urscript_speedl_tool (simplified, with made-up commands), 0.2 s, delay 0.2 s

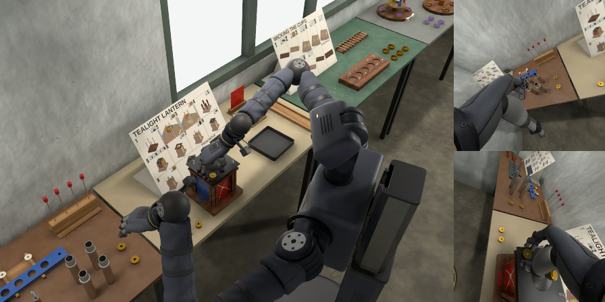R -50 1098 998, 0 100 0, -96 0 -30, 28, tips 15 25 124, 24 68 126, 6 68 125, -10 41 63, -22 39 56. L -204 939 641, 0 100 0, 90 0 -44, 96, tips 15 12 123, 21 -106 124, 4 -106 125, -13 -107 122, -28 -104 102. Base. Camera 1287, 0 70 71, 100 0 0

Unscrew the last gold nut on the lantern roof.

right: speedl(in_tool([-0.003, 0.003, 0.001, 0.01, -0.02, 1.94]), a=5)
right: rq_move(179)
right: set_thumb([0.000, 0.000, 0.000])
right: set_index([0.000, 0.000, 0.000])
right: set_middle([0.000, 0.000, 0.000])
right: set_ring([0.000, 0.000, 0.005])
right: set_little([0.000, 0.000, 0.000])
left: speedl(in_tool([0.000, 0.000, 0.000, 0.00, 0.00, 0.00]), a=5)
left: rq_move(0)
left: set_thumb([0.000, 0.000, 0.000])
left: set_index([0.000, 0.000, 0.000])
left: set_middle([0.000, 0.000, 0.000])
left: set_ring([0.000, 0.000, 0.000])
left: set_little([0.000, 0.000, 0.000])
set_base([0.000, 0.000, 0.00])
